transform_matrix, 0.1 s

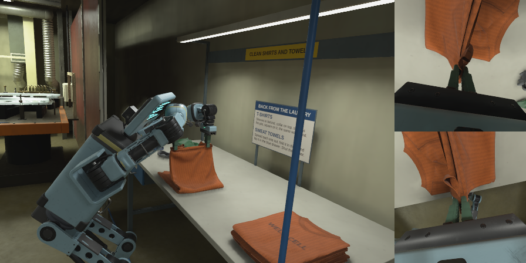R 386 121 1010, 0 0 -100, 40 -92 0, 7. L 576 206 1011, 0 0 -100, -40 92 0, 8. Base. Camera 380 -1340 1404, 8 98 -20, 100 -7 6
right matrix: 0.916 0.402 0.005 0.386 0.402 -0.916 0.000 0.121 0.004 0.002 -1.000 1.010; gripper: 0.007
left matrix: -0.915 -0.403 0.004 0.576 -0.403 0.915 0.000 0.206 -0.003 -0.001 -1.000 1.011; gripper: 0.008
base: 0.000 0.000 0.000

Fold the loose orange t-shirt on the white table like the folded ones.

right matrix: 0.916 0.402 0.004 0.387 0.402 -0.916 0.000 0.121 0.004 0.001 -1.000 1.010
left matrix: -0.916 -0.402 0.003 0.577 -0.402 0.916 0.001 0.205 -0.003 -0.001 -1.000 1.011; gripper: 0.005
base: -0.005 0.011 0.000
